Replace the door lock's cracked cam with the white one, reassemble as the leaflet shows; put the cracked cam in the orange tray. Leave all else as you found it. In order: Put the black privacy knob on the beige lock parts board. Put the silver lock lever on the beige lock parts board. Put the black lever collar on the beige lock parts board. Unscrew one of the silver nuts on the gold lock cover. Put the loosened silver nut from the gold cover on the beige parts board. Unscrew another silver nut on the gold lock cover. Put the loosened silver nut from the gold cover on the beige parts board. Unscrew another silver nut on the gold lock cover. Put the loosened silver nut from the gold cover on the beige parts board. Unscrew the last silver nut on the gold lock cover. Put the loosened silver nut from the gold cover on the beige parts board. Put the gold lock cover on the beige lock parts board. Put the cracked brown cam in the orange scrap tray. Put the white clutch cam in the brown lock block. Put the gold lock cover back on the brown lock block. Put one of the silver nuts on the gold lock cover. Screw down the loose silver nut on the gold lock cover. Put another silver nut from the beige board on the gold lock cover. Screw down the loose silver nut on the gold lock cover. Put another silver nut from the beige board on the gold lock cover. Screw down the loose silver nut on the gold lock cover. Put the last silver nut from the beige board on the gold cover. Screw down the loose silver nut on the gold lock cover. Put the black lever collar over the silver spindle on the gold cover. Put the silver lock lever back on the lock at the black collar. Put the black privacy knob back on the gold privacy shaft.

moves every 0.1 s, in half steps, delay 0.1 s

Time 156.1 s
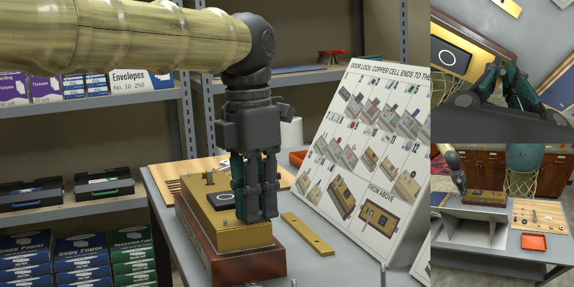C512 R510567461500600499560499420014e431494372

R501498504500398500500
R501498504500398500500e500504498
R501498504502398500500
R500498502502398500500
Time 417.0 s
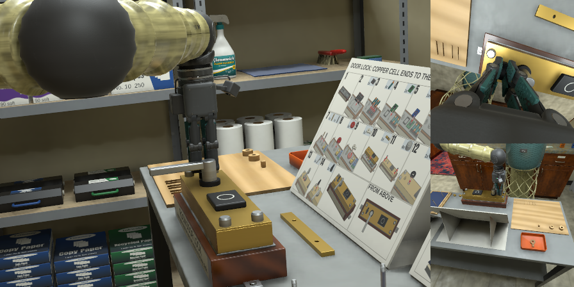C512 R489564525501600500522500402012e466503406

hold
R500506500
R500502500500500500514e500508498
R500500500500500500512
hold
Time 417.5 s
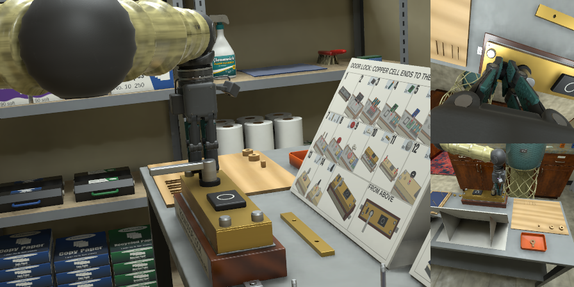C512 R489565525501600500522500402022e466504406

hold
R498498502
R500490502
R500476500
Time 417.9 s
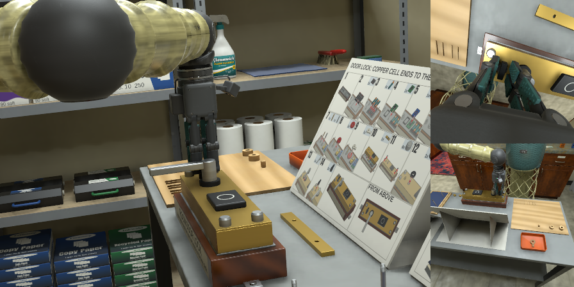C512 R489564525501600500522500402024e466503406

R500454500
R500434500e500472500
R500416502e500468502
R500410502500500500540
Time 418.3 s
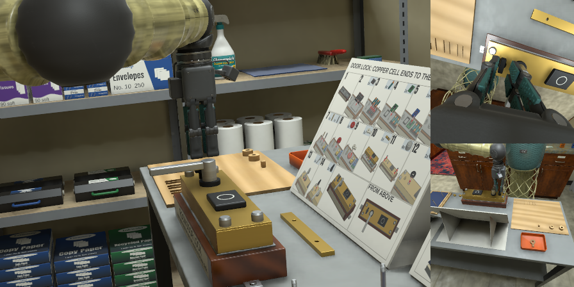C512 R489550524501600500521500402024e466497406

R500414500500500500540e499460504
R500420500500500500540e499466504
R500444500498500500540e501476506
R500466502498500500540
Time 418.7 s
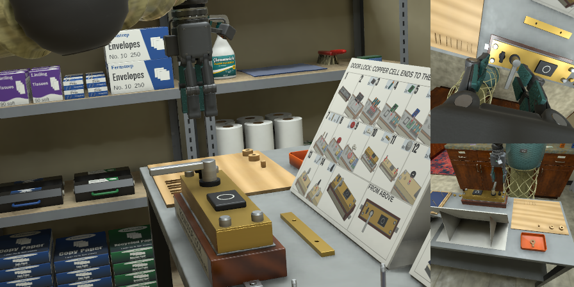C512 R489535524501600500522500402069e465489407

R500486502500500500534
hold
hold
hold
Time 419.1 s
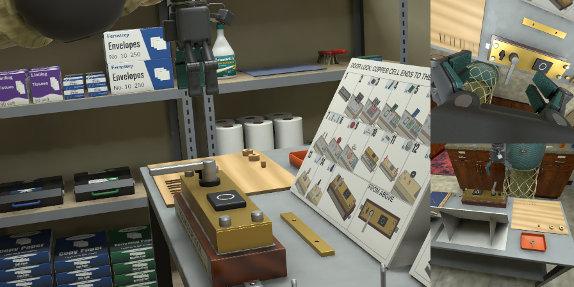C512 R489532524502600500521500402112e465488407

hold
hold
hold
hold
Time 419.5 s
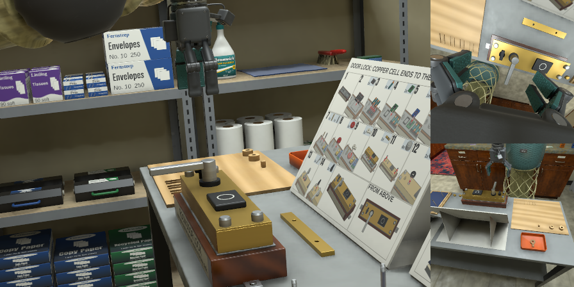C512 R489532524501600500521500402112e465488407

hold
hold
hold
hold
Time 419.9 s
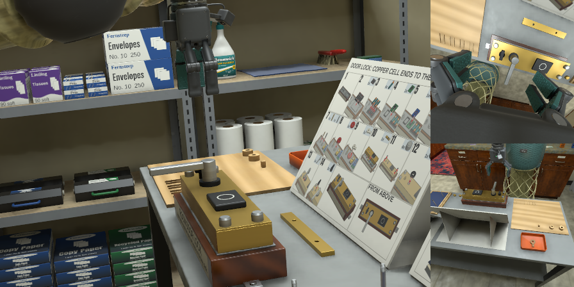C512 R489532524501600500521500402112e465488407

done
